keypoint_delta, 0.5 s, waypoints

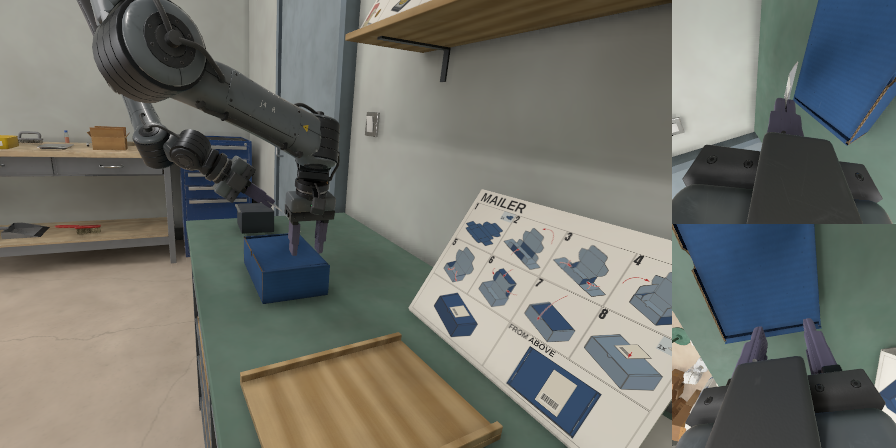R -47 278 744, -5 99 13, 92 0 39, 47. L -155 212 870, 75 57 32, -53 82 -22, 0. Base. Camera 395, 2 29 96, 100 -6 0

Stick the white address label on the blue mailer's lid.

R499500500501501499501501499 L523499453503496496499503494 B501500500
